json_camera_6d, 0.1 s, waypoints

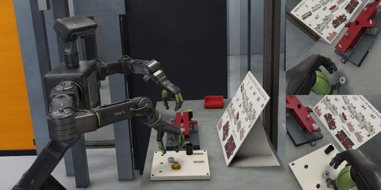R 103 205 1523, 8 96 28, 95 -16 28, 33, tips 15 23 124, 24 71 126, 6 71 125, -10 40 66, -21 39 60. L 145 62 2009, 7 96 28, -88 -8 48, 33, tips 15 -23 124, 24 -71 125, 6 -71 125, -10 -41 66, -21 -39 59. Base. Camera 703, -7 -96 -28
{"right": {"position": [0.103, 0.205, 1.523], "rotation": [-0.311, -0.244, 0.919, 0.947, -0.162, 0.277], "gripper": 0.033, "thumb": [0.015, 0.023, 0.124], "index": [0.024, 0.071, 0.126], "middle": [0.006, 0.071, 0.125], "ring": [-0.010, 0.040, 0.066], "little": [-0.021, 0.039, 0.060]}, "left": {"position": [0.145, 0.062, 2.009], "rotation": [-0.478, 0.282, -0.832, -0.876, -0.078, 0.477], "gripper": 0.033, "thumb": [0.015, -0.023, 0.124], "index": [0.024, -0.071, 0.125], "middle": [0.006, -0.071, 0.125], "ring": [-0.010, -0.041, 0.066], "little": [-0.021, -0.039, 0.059]}, "base": [0.000, 0.000, 0.000]}

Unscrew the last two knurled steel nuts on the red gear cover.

{"right": {"position": [0.102, 0.170, 1.518], "rotation": [-0.372, -0.234, 0.899, 0.925, -0.177, 0.336], "gripper": 0.034, "thumb": [0.015, 0.023, 0.124], "index": [0.024, 0.071, 0.126], "middle": [0.006, 0.072, 0.125], "ring": [-0.010, 0.041, 0.065], "little": [-0.022, 0.040, 0.059]}, "left": {"position": [0.146, 0.023, 1.987], "rotation": [-0.534, 0.276, -0.799, -0.843, -0.098, 0.529], "gripper": 0.034, "thumb": [0.015, -0.022, 0.124], "index": [0.024, -0.071, 0.126], "middle": [0.006, -0.071, 0.126], "ring": [-0.010, -0.041, 0.065], "little": [-0.021, -0.039, 0.059]}, "base": [0.000, 0.000, -0.001]}
